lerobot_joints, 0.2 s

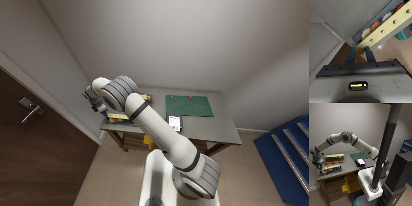R joints -62 53 72 0 55 98, 375 587 93, 0 0 -100, -59 -81 0, 31. Torso joints 520. Base. Head 8 51. Camera 0 160 746, 63 8 -77, 13 -99 0
{"j1.pos": -61.8, "j2.pos": 53.1, "j3.pos": 72.1, "j4.pos": 0.1, "j5.pos": 54.9, "j6.pos": 97.6, "grip.pos": 28, "t1.pos": 519.6, "forward.pos": 0.0, "left.pos": 0.0, "turn_left.pos": 0.0, "pan.pos": 7.6, "tilt.pos": 50.7}

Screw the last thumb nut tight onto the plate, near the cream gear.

{"j1.pos": -61.9, "j2.pos": 53.1, "j3.pos": 72.2, "j4.pos": 0.0, "j5.pos": 54.8, "j6.pos": 70.2, "grip.pos": 28, "t1.pos": 519.6, "forward.pos": 0.0, "left.pos": 0.1, "turn_left.pos": 0.0, "pan.pos": 7.5, "tilt.pos": 50.7}
